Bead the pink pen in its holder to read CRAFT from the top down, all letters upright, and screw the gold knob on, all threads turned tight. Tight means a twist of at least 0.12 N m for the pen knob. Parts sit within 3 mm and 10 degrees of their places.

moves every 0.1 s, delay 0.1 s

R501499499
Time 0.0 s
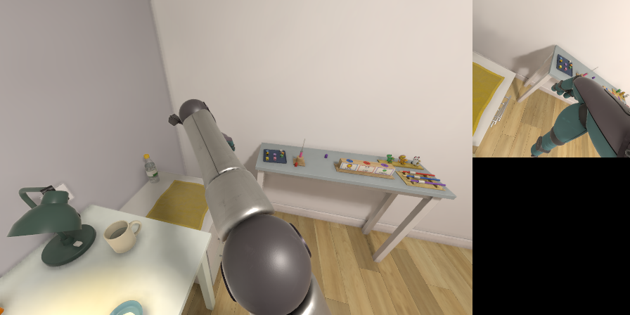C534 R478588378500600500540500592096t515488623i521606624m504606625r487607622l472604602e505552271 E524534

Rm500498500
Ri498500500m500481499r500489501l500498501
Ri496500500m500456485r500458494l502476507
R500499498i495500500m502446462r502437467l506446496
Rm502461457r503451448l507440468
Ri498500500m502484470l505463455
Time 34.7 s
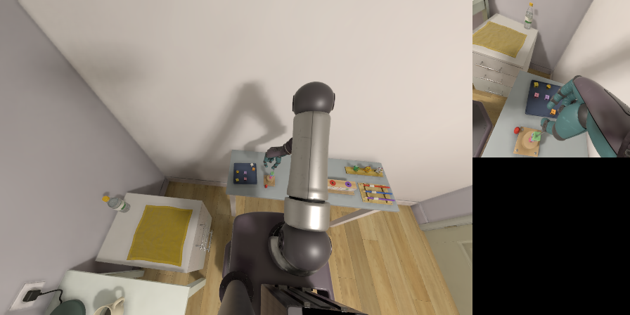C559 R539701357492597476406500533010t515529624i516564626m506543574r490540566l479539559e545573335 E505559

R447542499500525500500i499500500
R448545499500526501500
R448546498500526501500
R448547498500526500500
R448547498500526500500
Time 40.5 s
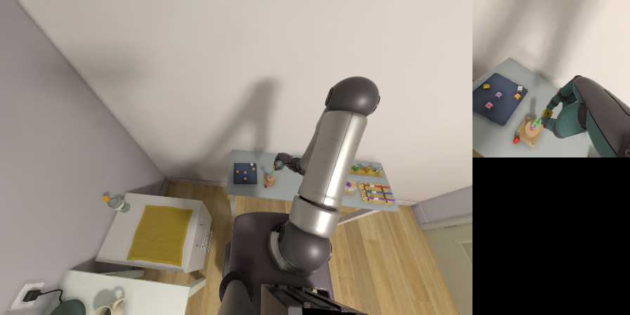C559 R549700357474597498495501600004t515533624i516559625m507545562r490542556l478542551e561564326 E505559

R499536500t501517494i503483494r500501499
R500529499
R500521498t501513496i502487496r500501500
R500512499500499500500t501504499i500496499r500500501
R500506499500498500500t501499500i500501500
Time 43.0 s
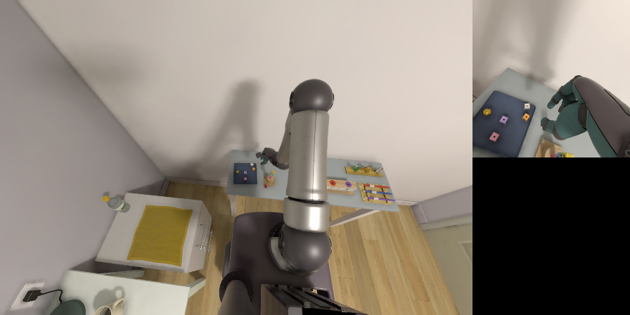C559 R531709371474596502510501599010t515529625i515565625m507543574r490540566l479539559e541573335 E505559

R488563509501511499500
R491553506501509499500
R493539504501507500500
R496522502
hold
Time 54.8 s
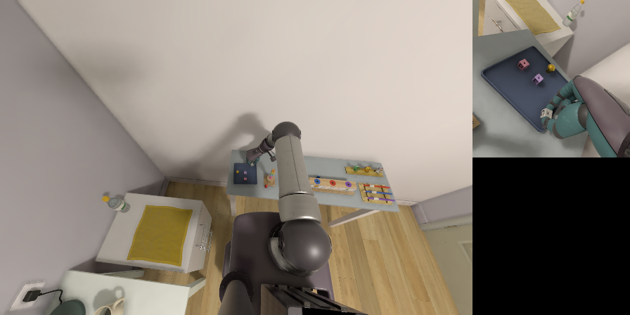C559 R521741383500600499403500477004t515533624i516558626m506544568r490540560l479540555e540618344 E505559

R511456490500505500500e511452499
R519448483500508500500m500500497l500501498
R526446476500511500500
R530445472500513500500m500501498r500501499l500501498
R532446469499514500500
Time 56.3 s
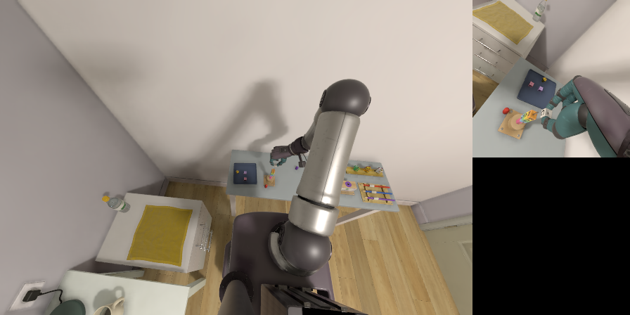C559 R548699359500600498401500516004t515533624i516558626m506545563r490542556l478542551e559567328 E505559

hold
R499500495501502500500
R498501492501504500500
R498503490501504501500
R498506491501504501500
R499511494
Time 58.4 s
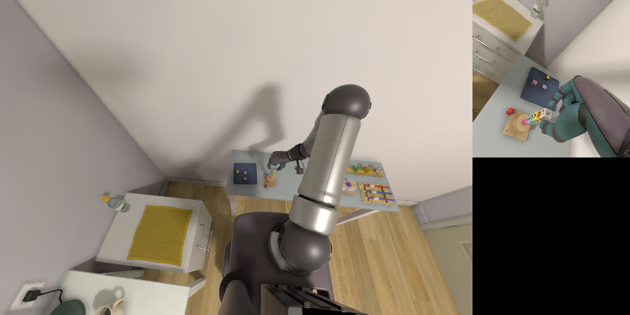C559 R547705356499600500402499519015t515526624i515568626m507544570r490541563l478541557e563571329 E505559

R483478504500496500500m500500502l501500501e486483495
R468492508500491500500m500500502e480496504
R456509512500487500500m500500502r500499501l501500501e476511514
R448526514500485500500l500499501e472526522
R445536515500484499500l500499501e470536526
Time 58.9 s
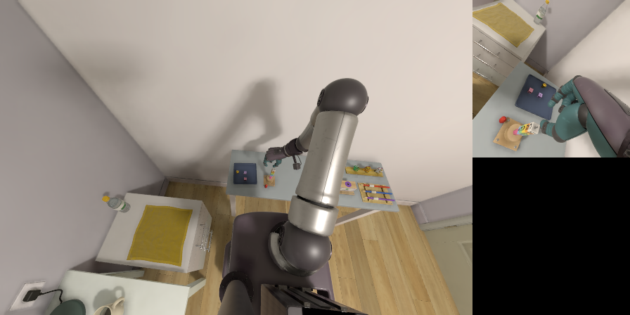C559 R541700358499600500401499514014t515526624i515568626m507543573r490541565l479540559e557567329 E505559

R445542514500483499500
R445544514500483500500
R445545513500483500500
R446545514501483500500
R446544513501483500500
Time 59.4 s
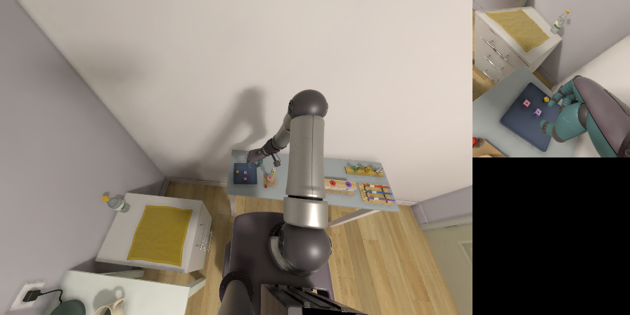C559 R518716365500600499401500489014t515526624i515567626m507543574r490540566l478539560e543583339 E505559

R449542513501484500500e462551511
R458535510501487500500e470544507
R469526507501491500500
R482515504501494500500
hold
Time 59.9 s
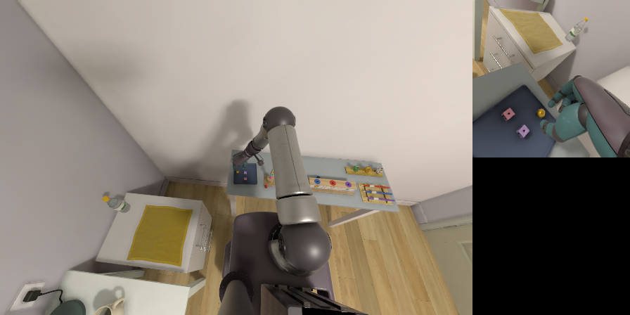C559 R499732369500600499405500469014t515526624i515567626m507543574r490540566l478539560e530602343 E505559

hold
hold
hold
R502506497
R502513496500499500500
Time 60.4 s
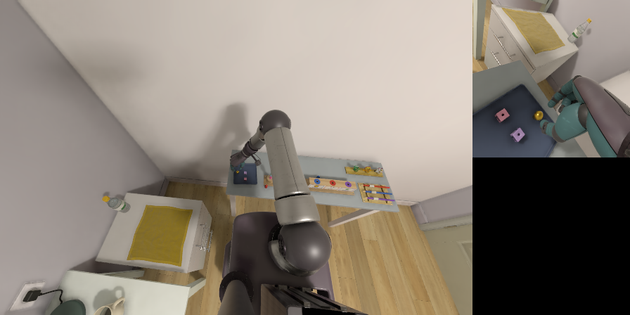C559 R497734370500600500406500466014t515526624i515567626m507543574r490540566l478539560e528604343 E505559

R503518495
R502518496
R502514497
R501509498t500504500i500494500
R501505499
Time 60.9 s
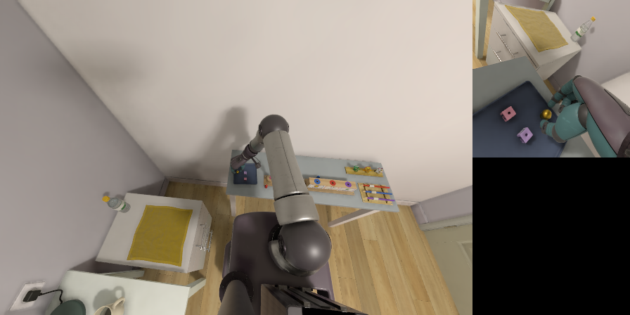C559 R497741369500600500406500465014t515526624i515567626m507543574r490540566l478539560e528610344 E505559

R501502499500502501500t500504500i501494500
Rt500504500i501494500
Rt500502500i501496499
Rt501509497i502489496m500500498r500501498l501500498
Rt502517494i503483493m500500497r500500497
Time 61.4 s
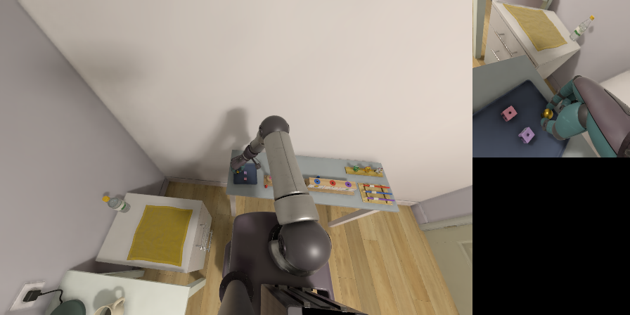C559 R497742369500600500406500467008t515530625i516561626m507543574r490540566l478539560e528611344 E505559

Rt502520493i503482493m500500497r500500497l501501497
Ri502482493m500500497r500500497
R501498499i502482493m500500497r500500497l501500498
R501490499m500500497r500500497l500500498
R503481498500498500500m500500497r500500497l500500498
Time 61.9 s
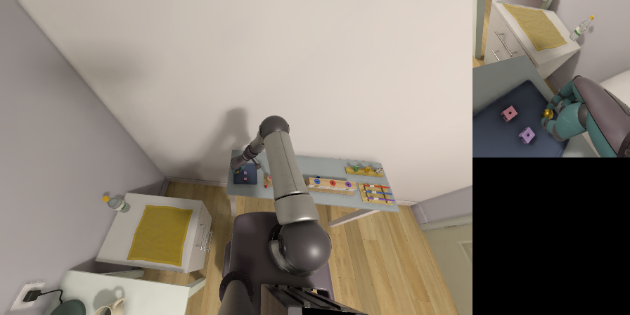C559 R498742369500600500406499467006t515531624i516559625m507544569r490540562l479540556e528611344 E505559

R512467496500493500500
R523457493501488500500t503519494m500500497r500501497l500501498e506462497
R534453490500482500500e509459495
R542454488500478500500e509462494
R546456487500476499500m500501498r500501498l500501498e509466494
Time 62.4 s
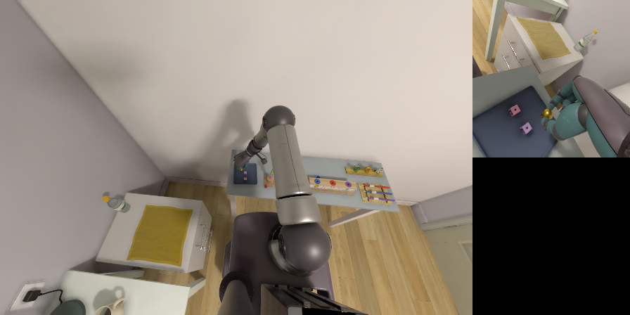C559 R505728367500600500411500455006t515531624i516559625m507544565r490541558l478541553e530599343 E505559

R548457487499475499500e502469493
R549457486499474499500e497470492
R549457486499474500500r500502499e489472491
R548457486499474500500e485474490
R548457487500474500500e479476489
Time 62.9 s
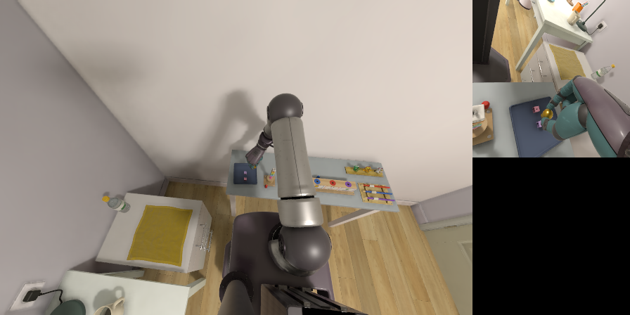C559 R523711362500600500432500427006t515531624i516559625m507545563r490543556l478542551e530586340 E505559

R549462486500475499500e477483491
R549469487500476499500e476491493
R543481488499480499500e481500497
R534490491499485500500e487504499
R521496493499490500500
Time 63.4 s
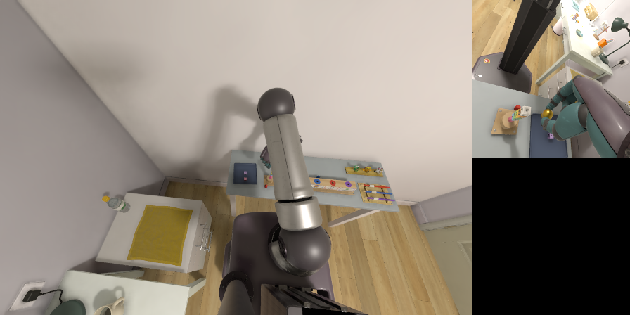C559 R541698358500600500458500409006t515531624i516559625m507545563r490543555l478542551e523579336 E505559

hold
hold
hold
hold
R505501497
R509502496
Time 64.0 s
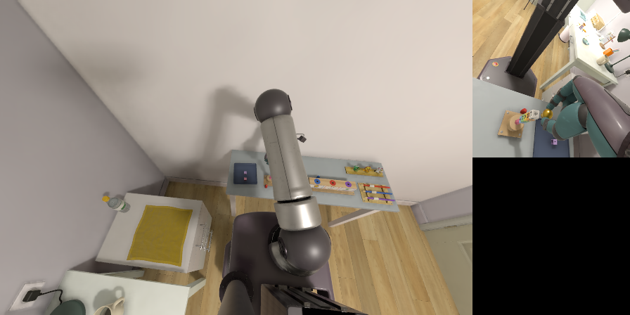C559 R545698357500600500464500407006t515531624i516559625m507545563r490543555l478542551e521580336 E505559

R510504495
R507505496
R504506497
R502506498
hold
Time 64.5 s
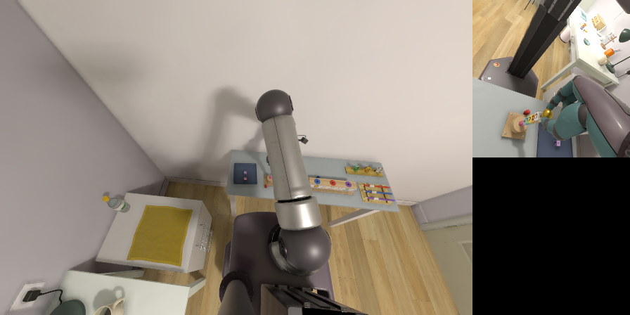C559 R548699356500600500464500407006t515531624i516559625m507545563r490543555l478542551e522581337 E505559

hold
hold
R501501499500508500500
R501501499500518500500
R501501499500537500500
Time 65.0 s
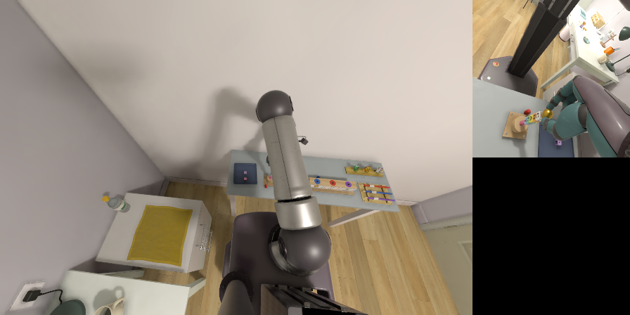C559 R548700356500600500461500408006t515531624i516559625m507545563r490543555l478542551e522581337 E505559

R500501499501554500500
R500501500501566500500
R500500500500572501500e537483495
R501500501500574501500t504520493
R502500501500575501500
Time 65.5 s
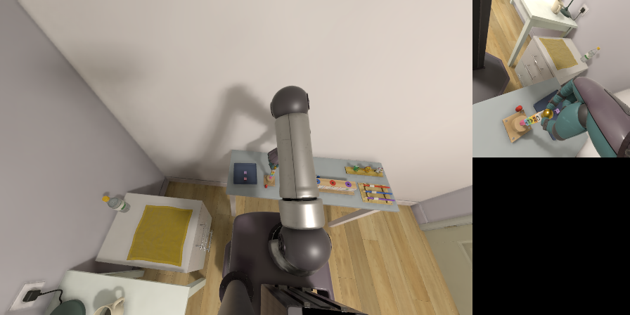C559 R547701356501600500408501460006t515531624i516559625m507545563r490543555l478542551e532578337 E505559

R502500501500576501500
R502500500501576501500
R502500500501576501500
R503500499500575500500t502519494e504480488
R503500498500573500500
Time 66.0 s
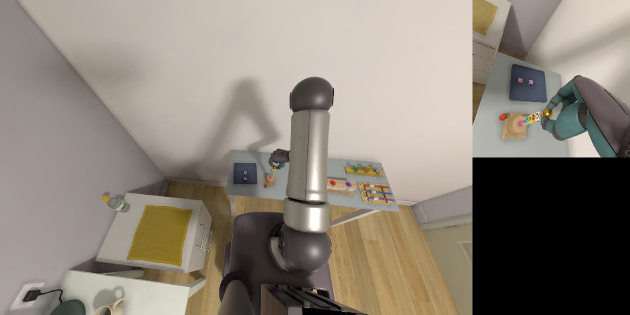C559 R547701357500600501418499558006t516531624i516560625m507545563r490543555l478542551e541569332 E505559

R503501496499571500500e463494497
R503501495499570500500e433503499
R503500496500570500500e418507496
R503500497501571499500e414508489
R504500497501571499500
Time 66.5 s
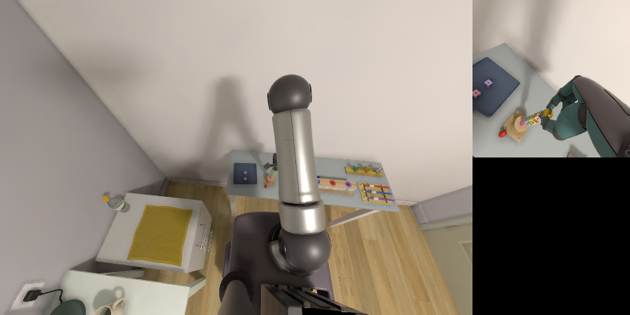C559 R548701357499600499501501600006t516531624i516560625m507545563r490543555l478542551e527566330 E505559

R502500496501558499500
R500500496501537500500
hold
R500500499
hold
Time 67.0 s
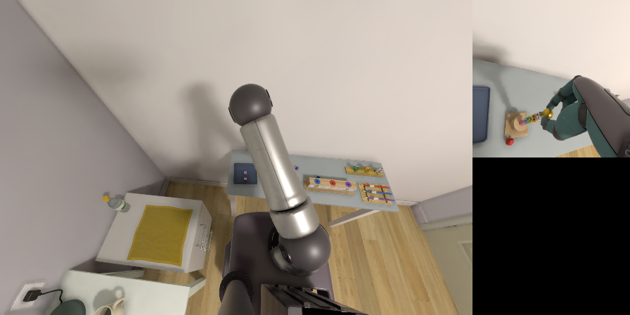C559 R549701356500600500558500581006t516531624i516560625m507545563r490543555l478542551e504568325 E505559

hold
Rt502518494i503483494
R499500500t501509498i501492498
R499500499500496500500t500499500i500500499
R499500499500486500500t500497500i500502500
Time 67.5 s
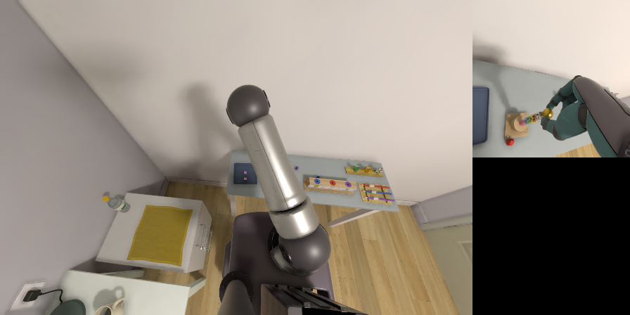C559 R549701356500600500559500581006t516531624i516560626m507545563r490543555l478542551e503568324 E505559

R500500499500473500500t500496500i500504500
R501500500500456500500t500496500e551496516
R500500500500442500500t500498500i500504500m500500501r500499501l500500501
R499499499500434501500m500500504r500498504l500499504
R499499498500430501500t499500500m500500506r500497505l500499503e563502512
